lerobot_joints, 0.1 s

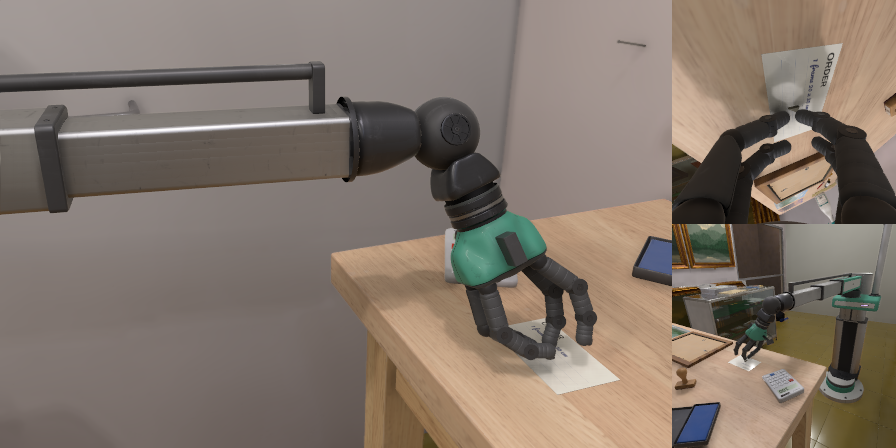R joints 8 240 240 -23 -69 2, 1075 -234 23, 30 -41 -86, 94 -3 34, 5, tips 18 -1 143, 18 21 147, -18 41 147, -18 1 141. Torso joints 785. Camera 664 -710 422, 33 86 -40, 93 -36 0
{"j1.pos": 8.0, "j2.pos": 239.8, "j3.pos": 239.8, "j4.pos": -22.7, "j5.pos": -69.1, "j6.pos": 2.0, "grip.pos": 4, "thumb_x.pos": 18.2, "thumb_y.pos": -0.8, "thumb_z.pos": 143.4, "index_x.pos": 18.4, "index_y.pos": 20.7, "index_z.pos": 146.6, "middle_x.pos": -18.4, "middle_y.pos": 41.3, "middle_z.pos": 147.1, "ring_x.pos": -18.4, "ring_y.pos": 0.6, "ring_z.pos": 140.6, "t1.pos": 784.6}

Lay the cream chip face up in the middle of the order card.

{"j1.pos": 7.7, "j2.pos": 235.1, "j3.pos": 235.1, "j4.pos": -24.2, "j5.pos": -68.1, "j6.pos": 2.8, "grip.pos": 4, "thumb_x.pos": 17.9, "thumb_y.pos": -0.2, "thumb_z.pos": 142.9, "index_x.pos": 18.4, "index_y.pos": 20.8, "index_z.pos": 146.5, "middle_x.pos": -18.4, "middle_y.pos": 41.0, "middle_z.pos": 147.1, "ring_x.pos": -18.4, "ring_y.pos": 0.7, "ring_z.pos": 140.6, "t1.pos": 784.1}
